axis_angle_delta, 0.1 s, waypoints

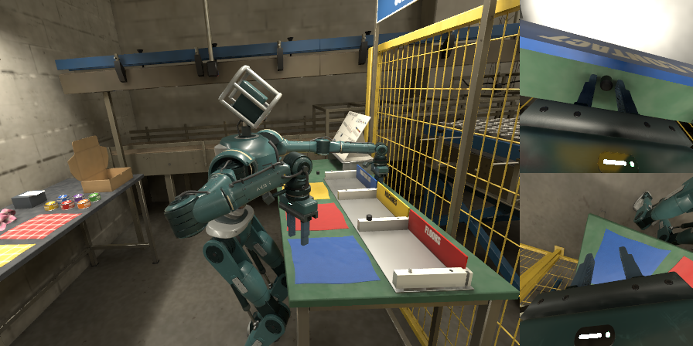R 299 -373 156, -1 0 -100, -75 66 1, 46. L 596 449 8, 0 0 -100, -28 96 0, 34. Base. Camera 419 -1027 559, -30 90 -30, 95 30 -7

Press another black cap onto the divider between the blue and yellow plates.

right position: 0.0 0.0 0.0
left position: 0.0 0.0 0.1; rotation: 0.25 -0.49 -0.83 0.1; gripper: 0.0
base: 0.0 0.1 0.0
